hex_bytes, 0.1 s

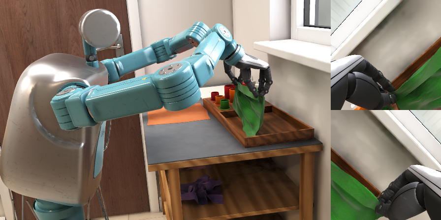R 265 281 1077, 14 99 2, 98 -15 15, 0, tips 16 37 124, 21 50 125, 6 50 125. L 237 281 1269, 15 99 2, -98 15 -14, 0, tips 15 -38 124, 21 -52 126, 2 -50 124. Base. Camera 442, -2 28 96, 100 9 0

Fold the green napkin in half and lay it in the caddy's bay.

7FF822862800800800FFF8008008008008008008008008007FE7DA862800800800FFF800800800800800800800800800800800800
